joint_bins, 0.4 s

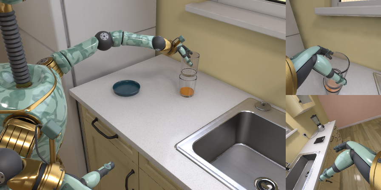R joints 153 109 90 119 -92 -92 100, 330 -374 313, 71 57 -41, 50 -82 -28, 81, tips 13 -10 103, 18 89 104, 3 90 105. L joints 112 36 41 46 76 38 -54, 624 408 181, 73 -10 -68, -16 -99 -2, 80, tips 11 8 104, 18 -90 104, 3 -79 106. Torso joints 733. Camera 343 -713 726, 5 84 -54, 100 -7 0

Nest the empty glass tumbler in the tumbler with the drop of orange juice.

128 128 128 128 128 128 128 255 128 128 128 128 128 128 128 128 128 125 128 121 134 114 125 145 205 128 128 128 128 128 128 128 128 128 128
